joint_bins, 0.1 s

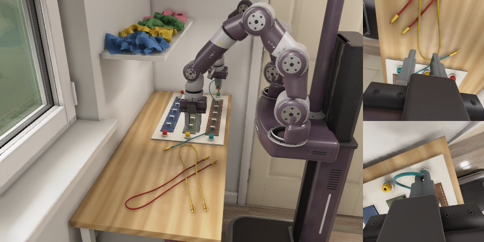R joints 37 13 36 100 -41 28 100, 324 -471 74, -7 -34 -94, -98 19 0, 4. L joints -11 8 25 107 -1 40 101, 392 124 130, 0 1 -100, 100 -1 0, 30. Torso joints 643. Base. Camera 271 1200 713, 13 -88 -46, -99 -15 0

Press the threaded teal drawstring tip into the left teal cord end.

128 129 130 127 125 127 131 0 128 128 128 128 128 128 128 80 128 128 128 128
